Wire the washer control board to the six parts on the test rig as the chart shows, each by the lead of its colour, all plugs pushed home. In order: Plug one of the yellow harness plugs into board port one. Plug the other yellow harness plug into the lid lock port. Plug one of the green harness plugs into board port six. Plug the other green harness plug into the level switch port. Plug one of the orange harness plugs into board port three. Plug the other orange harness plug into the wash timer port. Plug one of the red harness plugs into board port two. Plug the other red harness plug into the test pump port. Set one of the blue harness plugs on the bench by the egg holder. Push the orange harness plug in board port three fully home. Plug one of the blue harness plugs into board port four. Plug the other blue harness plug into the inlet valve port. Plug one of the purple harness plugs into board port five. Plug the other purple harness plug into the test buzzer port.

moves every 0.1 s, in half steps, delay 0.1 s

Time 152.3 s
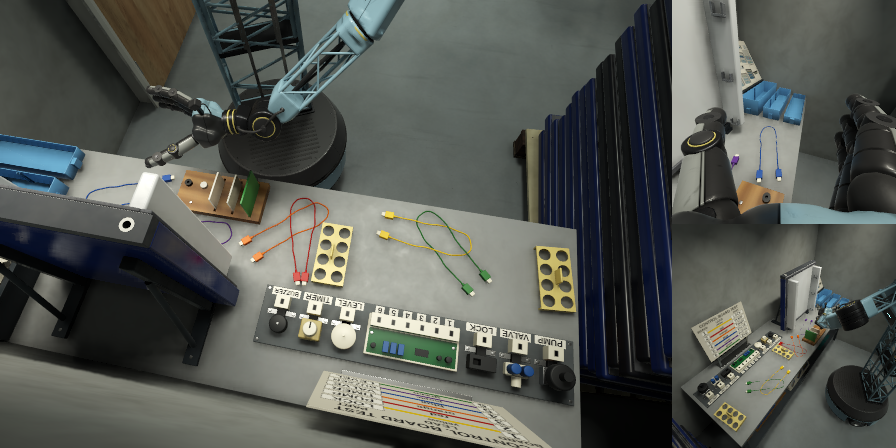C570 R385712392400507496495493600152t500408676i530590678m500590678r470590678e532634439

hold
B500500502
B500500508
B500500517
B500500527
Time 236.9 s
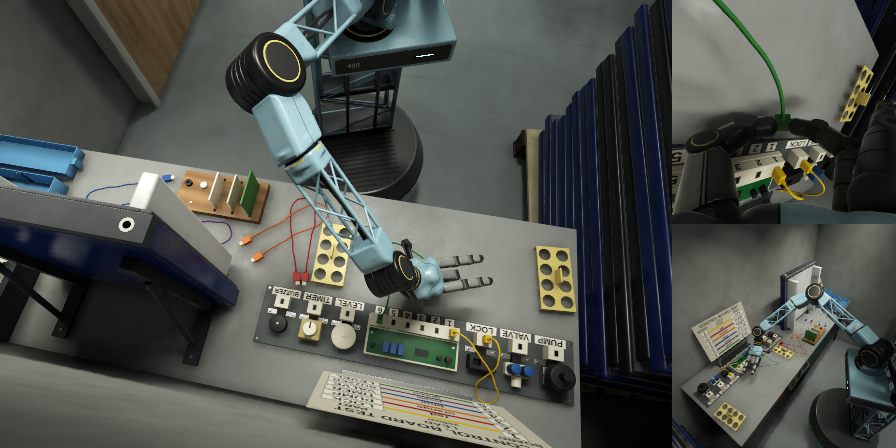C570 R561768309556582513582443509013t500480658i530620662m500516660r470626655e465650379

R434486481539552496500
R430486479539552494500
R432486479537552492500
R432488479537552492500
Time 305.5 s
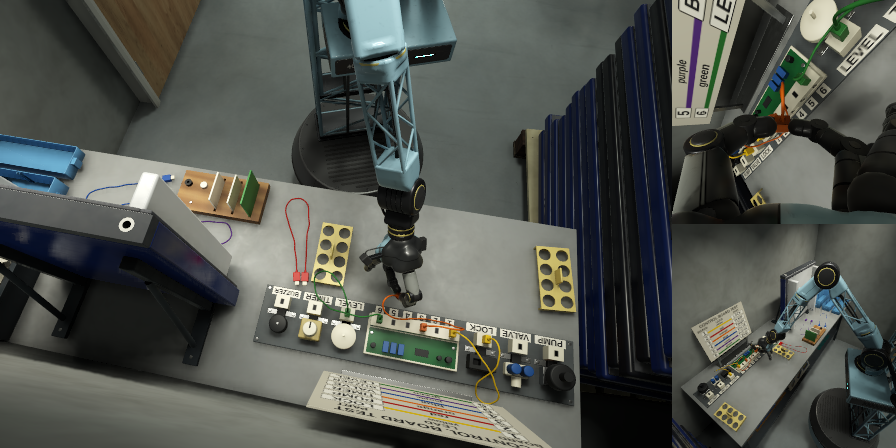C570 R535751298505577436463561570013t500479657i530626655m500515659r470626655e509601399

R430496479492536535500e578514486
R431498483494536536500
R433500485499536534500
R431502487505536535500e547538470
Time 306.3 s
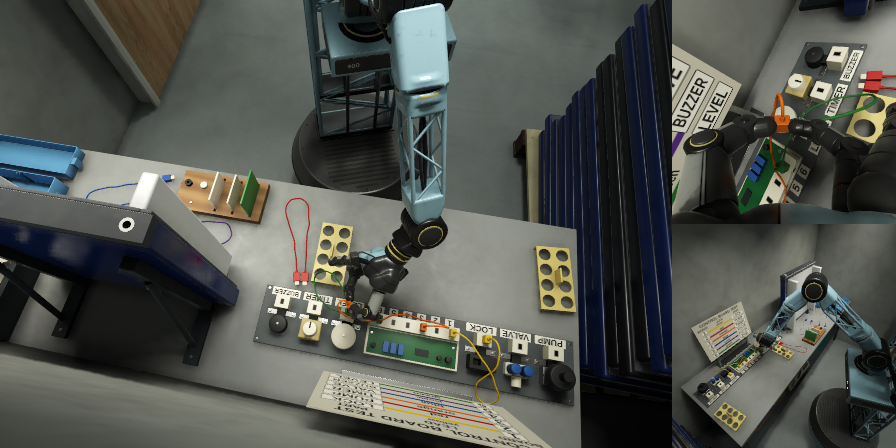C570 R503750291440563452478545587013t500479657i530626655m500515659r470626655e527611390

R425518505535550532500
R431520507538548526500
R439524508538546520500
R447532509537540514500
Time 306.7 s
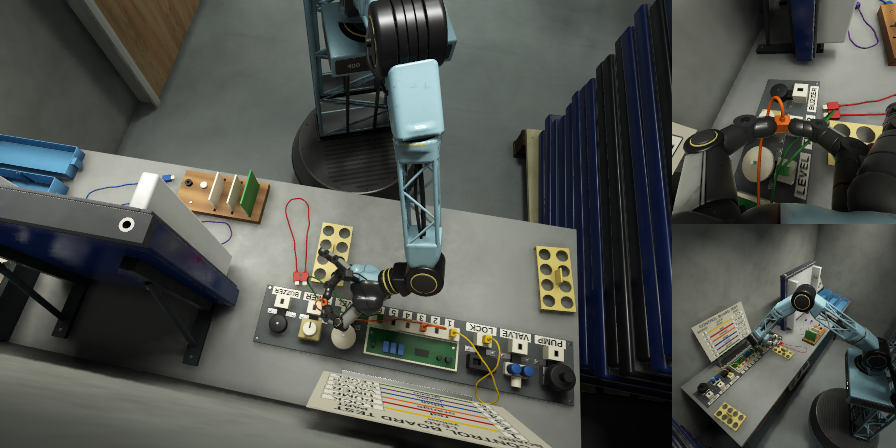C570 R488753293418557490502520598013t500479657i530626655m500515659r470626655e527627378

R459538508531534509500
R473540505522524506500
R484536502514516505500
R490528501
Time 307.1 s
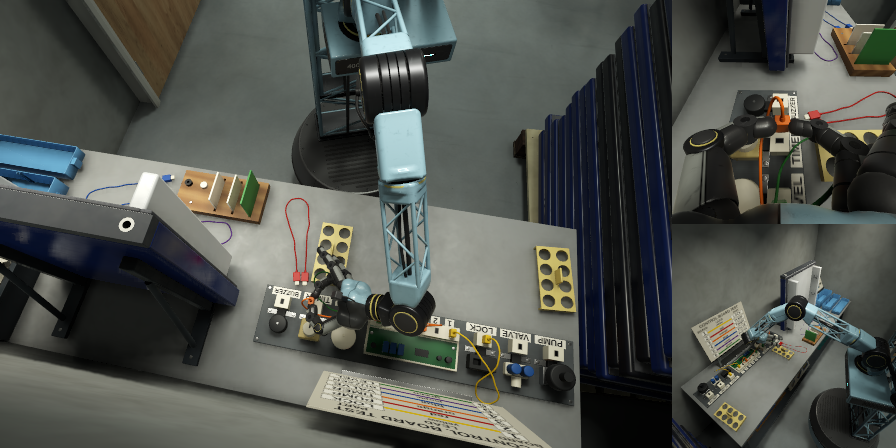C570 R480760295416552518522501598013t500479657i530626655m500515659r470626655e523647369

R496520500
R500510500
hold
hold
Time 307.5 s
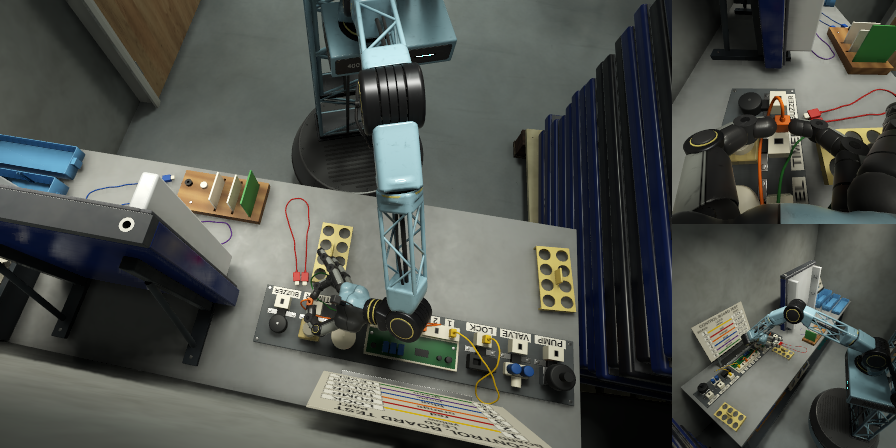C570 R479763295416550520524500597013t500479657i530626655m500515659r470626655e523653367

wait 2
R502504500
R506508499500502502500
R508510497498504502500
R508510497498504502500
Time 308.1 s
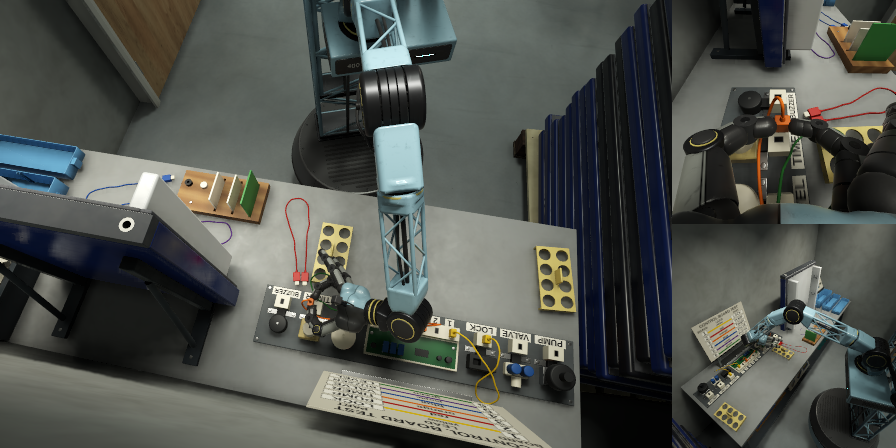C570 R480764295416550521524500597013t500479657i530626655m500515659r470626655e524654366

R506508497498504502500
R508508497498502504500
R508510497498502504500
R504510500498502502500
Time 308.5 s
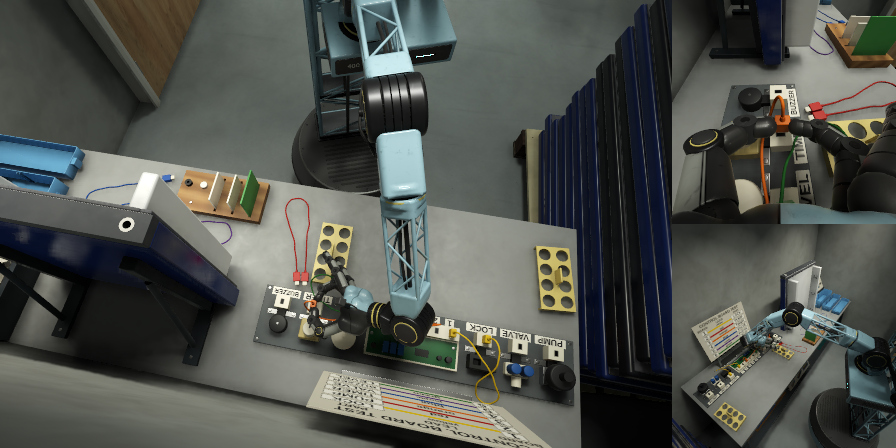C570 R482766294415549522526503596013t500479657i530626655m500515659r470626655e525657366

R500512500
R500512500
R500512500
R500498500
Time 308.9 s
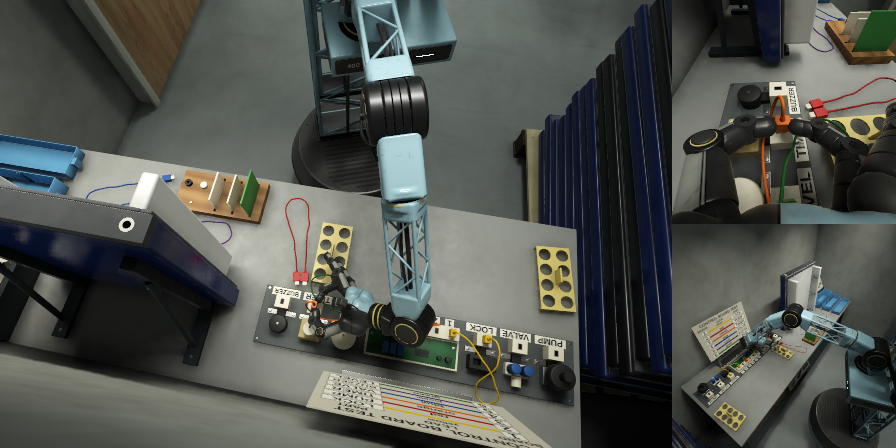C570 R482768294415549522527504596013t500479657i530626655m500515659r470626655e526659365

hold
hold
hold
hold
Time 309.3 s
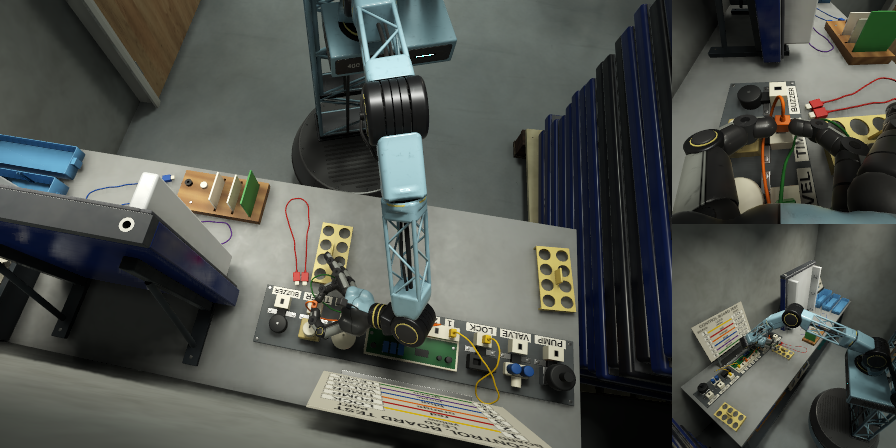C570 R482768294415549522527503596013t500479657i530626655m500515659r470626655e526659365

hold
R500502500
R500506500
R500510500
R500514502
R500514502
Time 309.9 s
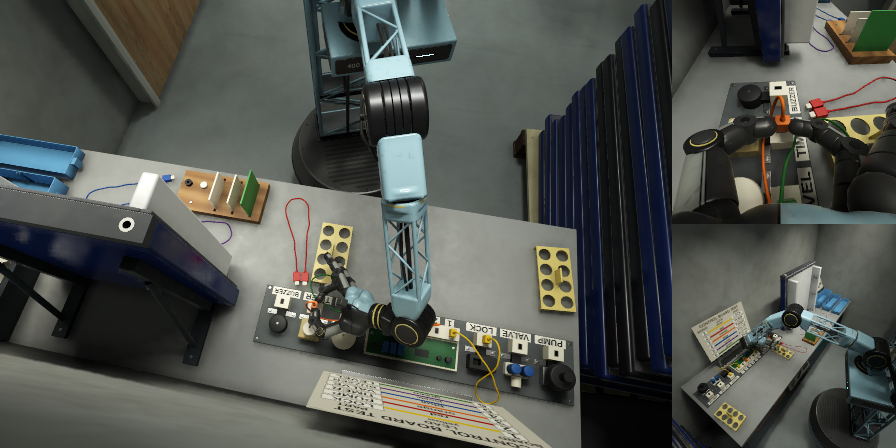C570 R482768294415549522527504596013t500479657i530626655m500515659r470626655e526660365

R500498500
R500496500
hold
hold
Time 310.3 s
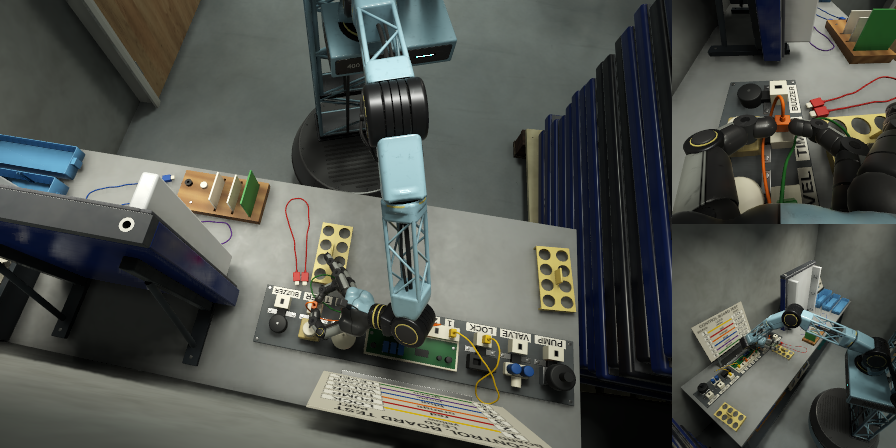C570 R482768294415549522527503596013t500479657i530626655m500515659r470626655e526660365

hold
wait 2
R500502502
R500508502
R498512502
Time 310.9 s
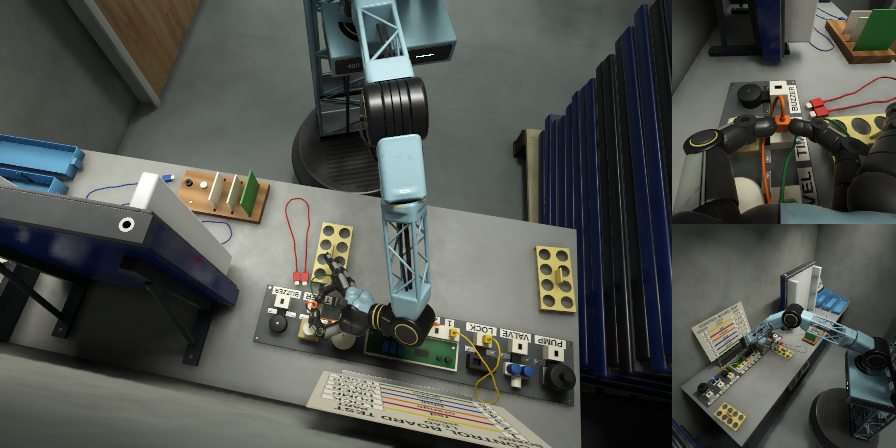C570 R482768294415549522527504596013t500479657i530626655m500515659r470626655e526660365

R498516502
R498520502
R498522502
R496524502
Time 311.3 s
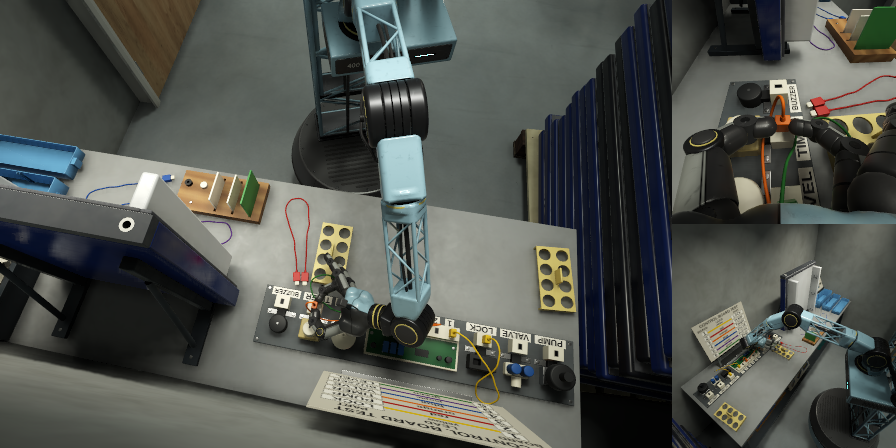C570 R482769294415549522527504596013t500479657i530626655m500515659r470626655e526661365

R496524502
hold
hold
R496524502
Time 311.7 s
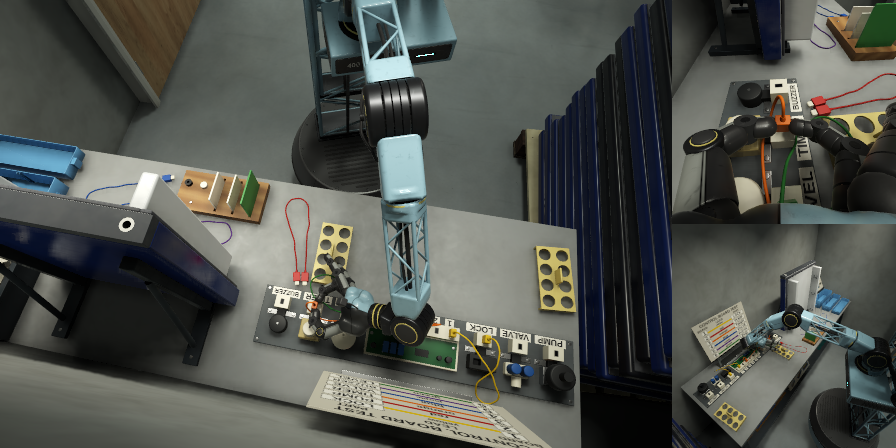C570 R482770294415549521527505596013t500479657i530626655m500516659r470626655e526660365

R496528502
R496532502
R496534502
hold
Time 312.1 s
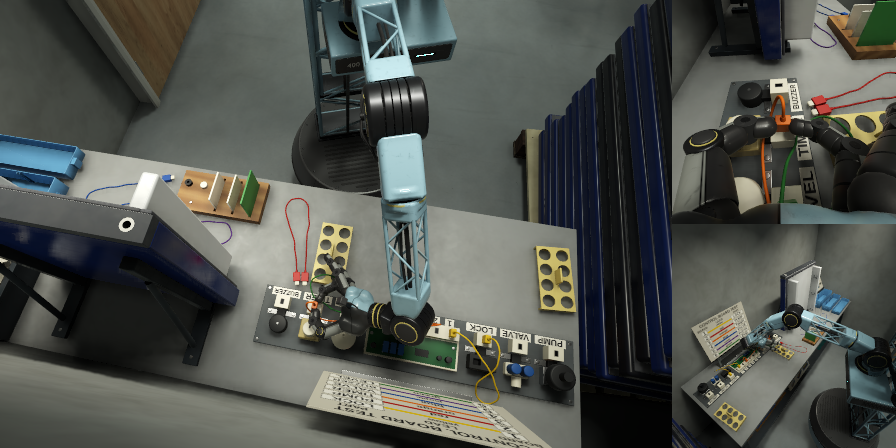C570 R482770294415549520527507596013t500479657i530626655m500516659r470626655e526660365

hold
R498514502
R500498502
R500494502
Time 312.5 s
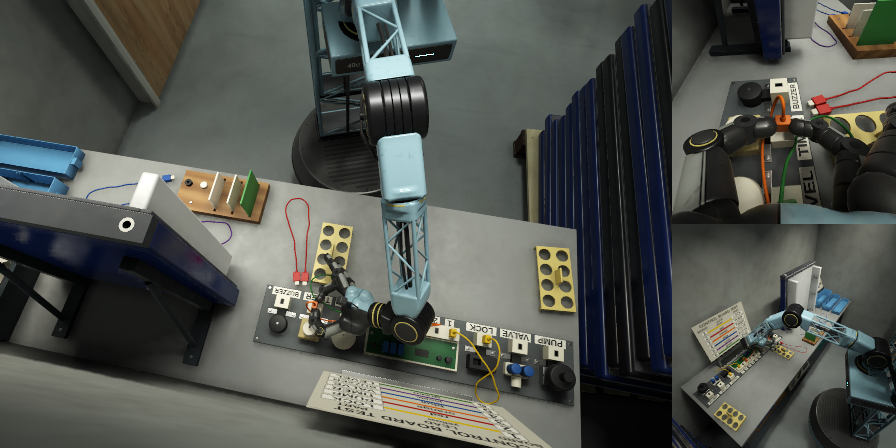C570 R482770294416550520527506596013t500479657i530626655m500516660r470626655e526660365

hold
hold
hold
R498496500509500495500
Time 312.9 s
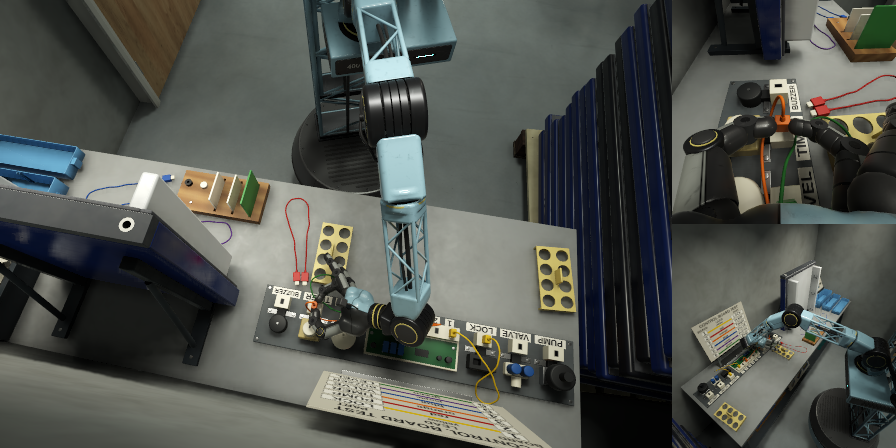C570 R482769294415549521527504596013t500479657i530626655m500515660r470626655e525660365

R498496498515500491500
R498496498513502491500
hold
hold
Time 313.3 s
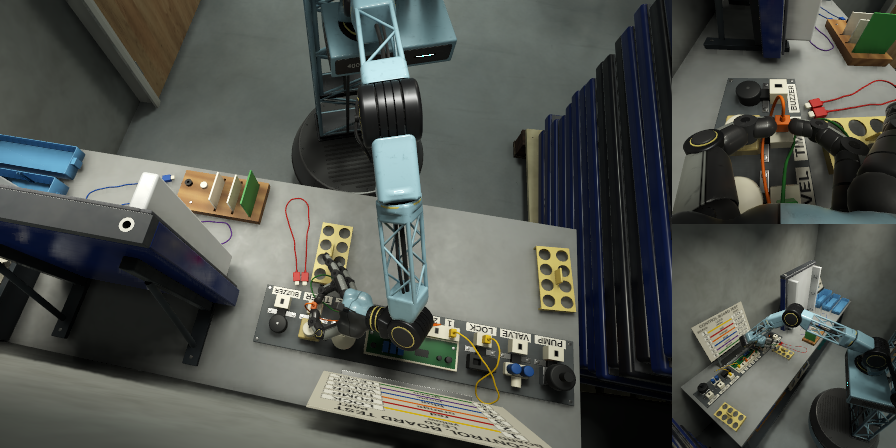C570 R482768294418551525527497596013t500479657i530626655m500515660r470626655e523660365

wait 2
R500506502
R500510502
R498514502
R498520502
R498524502
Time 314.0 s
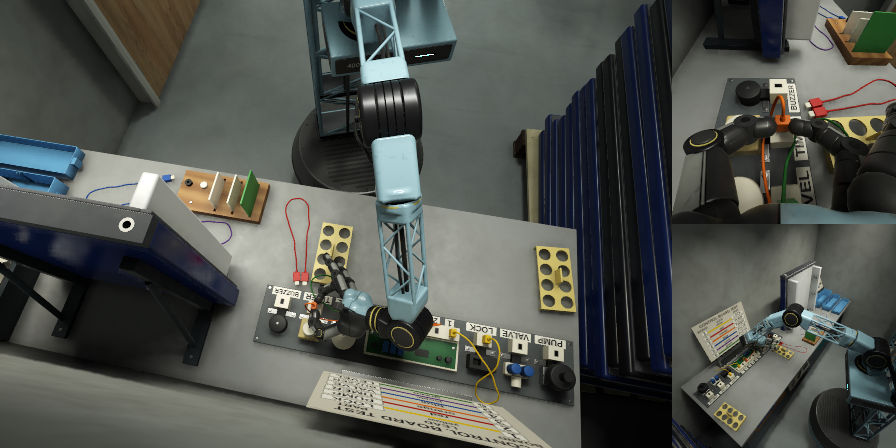C570 R482769294418551524527497596013t500479657i530626655m500515660r470626655e523661364

R496528502
R496532504
R496534504
R500504498502500500500
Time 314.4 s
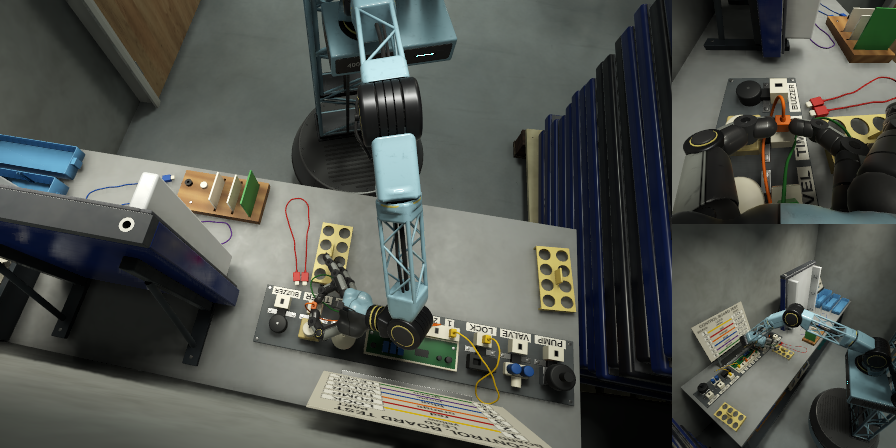C570 R482769294418552523527500596013t500479657i530626655m500516660r470626655e523660364

hold
R498502498
hold
hold
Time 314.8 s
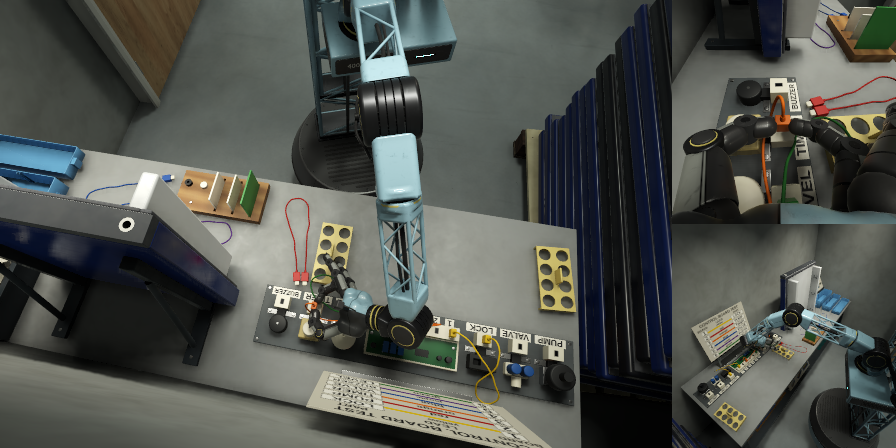C570 R482769294418552523527500596013t500479657i530626655m500516660r470626655e523660365

hold
R498502498506500501500
R498500498510502499500
hold
R498502498
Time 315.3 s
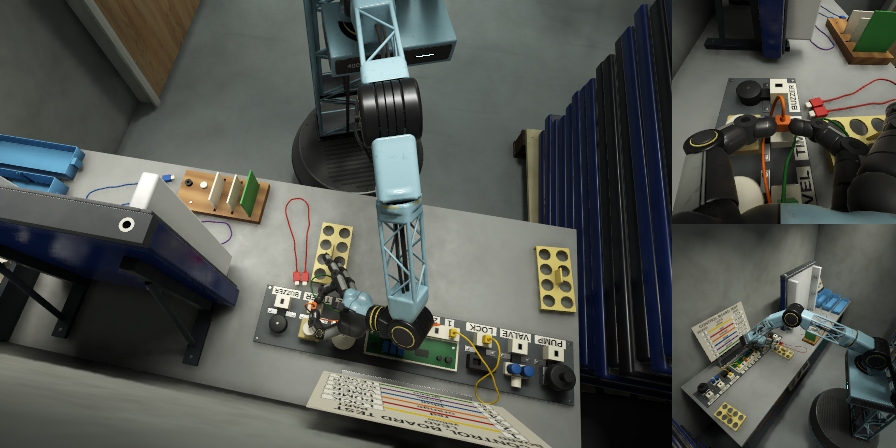C570 R482769294418551525527497596013t500479657i530626655m500515660r470626655e523661364

hold
hold
Rt500499501i500498502m500505500r500499502
Rt500495501m500510500
Rt500490503m500514500
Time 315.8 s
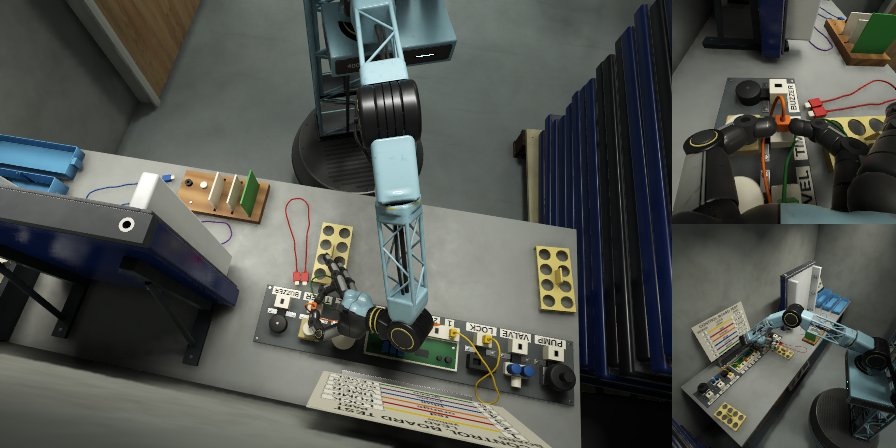C570 R482768294418551525527496596014t500479657i530626655m500516660r470626655e523661364

R498504500502500500500t500488501m500513499
Rt500489501m500510499
Rt500491500
Rm500498501
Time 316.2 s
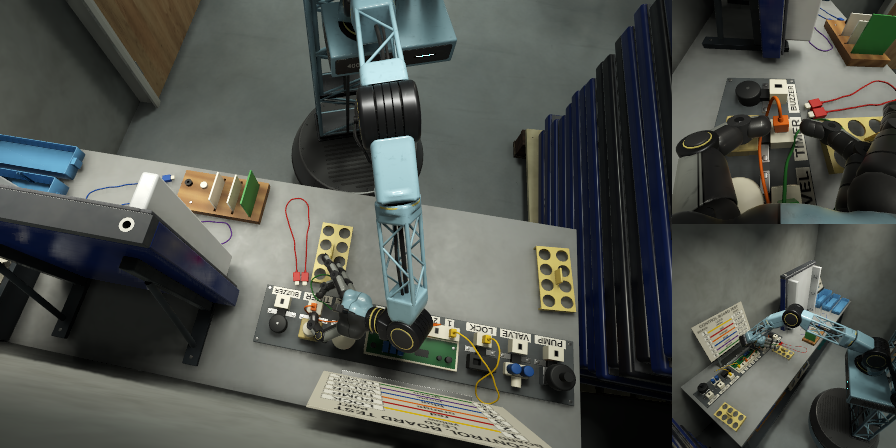C570 R481768294418551525527496596037t500471658i530624657m500531659r470625657e523661364

R500504498m500495501
Rt500496502
Rt500498502m500497500
hold
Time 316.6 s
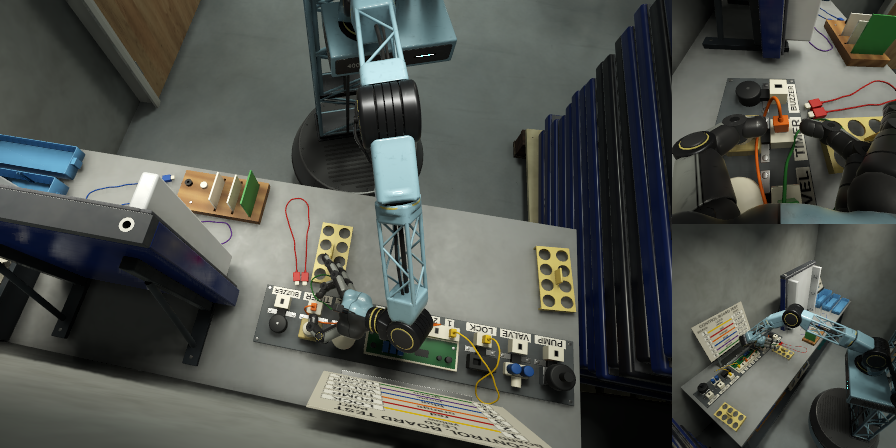C570 R482768294418551525527496596038t500467657i530624657m500529660r470625657e523661364

Rt500499502
Rt500500502
Rt500500502
Rt500500502
Rt500501501
Rt500501501m500499500
hold
R504502498
R512496497t500501500
R527484493t500502500
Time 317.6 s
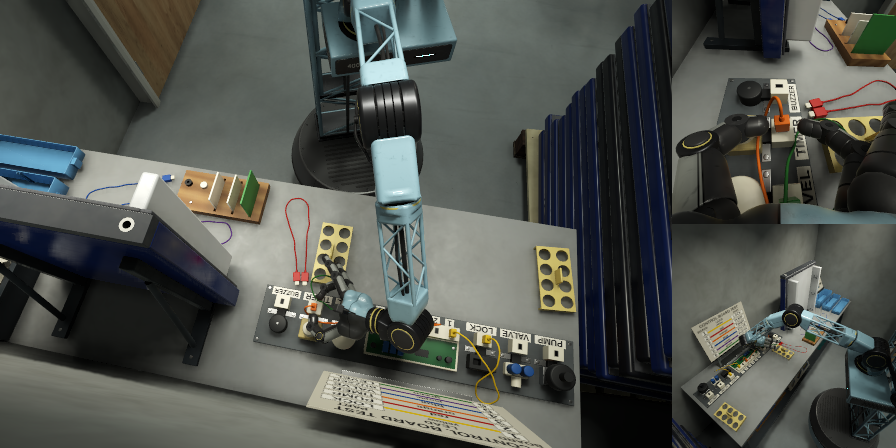C570 R482768293418551525527496596035t500469659i530624657m500527660r470625657e523661364

R539470488500500502500
R548452485500498502500t500501499
R550444485500494500500
R543442492500484500500
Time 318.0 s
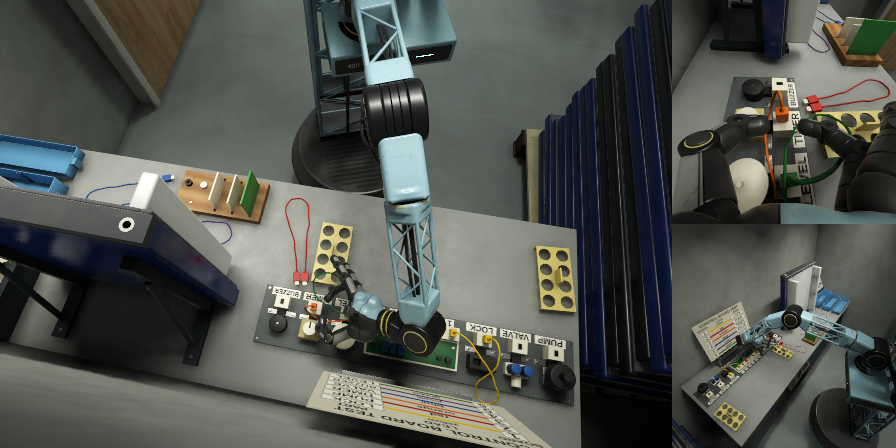C570 R489763291418551525527496596033t500470659i530624657m500527660r470625657e527660365

R530452501498474500500
R511466509498460500500
R498480516498450500500
R490494521498444500500
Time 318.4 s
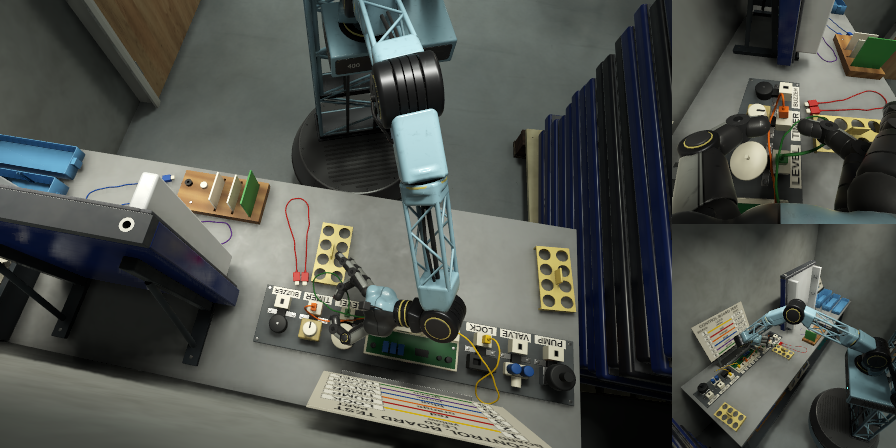C570 R495753290415551510510497599033t500471658i530624657m500527660r470625657e530646370

R486504525500442498500
R481510526500438498500
R477510528498434498500e501420548
R479510528498438498500e506432543
